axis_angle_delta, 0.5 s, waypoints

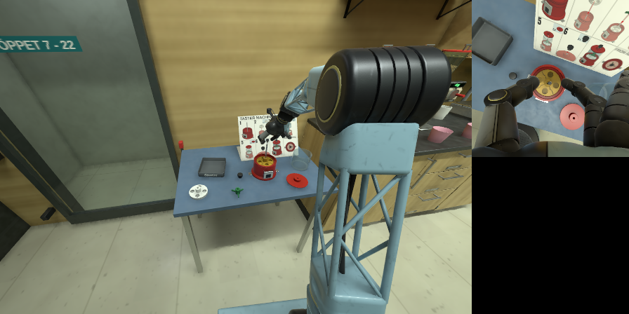R 821 -60 239, 49 15 -86, 35 -93 4, 41, tips 0 -33 175, 30 125 157, 0 31 178, -30 125 157. Base. Head -6 35. Camera 27 195 702, 81 -8 -58, -10 -100 0

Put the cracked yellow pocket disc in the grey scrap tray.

position: -0.1 0.0 -12.1; rotation: 0.44 -0.55 -0.71 0.1; gripper: 4.2; thumb: 0.0 0.1 0.0; index: 0.0 -0.1 0.0; middle: 0.0 -0.1 0.0; ring: 0.0 0.0 0.0
base: 0.0 0.0 0.0
